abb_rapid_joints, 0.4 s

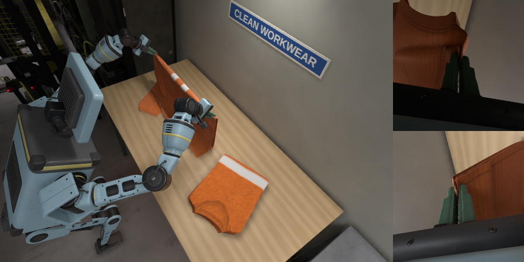R joints 137 28 -71 68 -118 80 -52, 758 -218 278, 72 0 -69, -69 0 -72, 4. L joints 135 43 -65 63 68 -76 -73, 754 398 278, 72 -2 -69, 69 1 72, 4. Torso joints 276. Base. Camera 264 -805 1104, 36 52 -78, 84 -54 3
T_ROB_R: MoveAbsJ [137.2,27.8,-71.3,68.1,-118.0,80.2,-52.0], vmax, fine, tool0;
T_ROB_R: g_MoveTo 4.2;
T_ROB_L: MoveAbsJ [134.7,43.0,-65.2,62.6,68.3,-76.3,-73.1], vmax, fine, tool0;
T_ROB_L: g_MoveTo 4.3;
Set_torso [275.6];
Set_base [0.0,0.0,0.0];

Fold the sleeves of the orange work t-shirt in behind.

T_ROB_R: MoveAbsJ [135.6,31.5,-71.5,76.8,-118.6,82.2,-47.1], vmax, fine, tool0;
T_ROB_R: g_MoveTo 1.6;
T_ROB_L: MoveAbsJ [132.3,47.6,-64.7,71.4,68.4,-77.4,-69.2], vmax, fine, tool0;
T_ROB_L: g_MoveTo 0.0;
